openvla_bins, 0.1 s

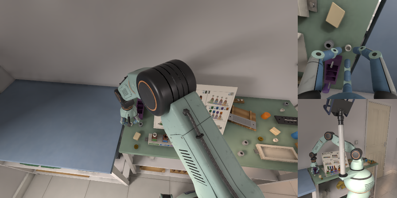R -111 133 801, 0 63 78, -93 -29 24, 33, tips 0 -25 146, 21 12 147, -22 12 146. Base. Camera 1562, 0 -62 -78

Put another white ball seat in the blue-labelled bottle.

127 132 132 128 128 128 61 128 128 128 128 128 128 128 128 128 128 128 128
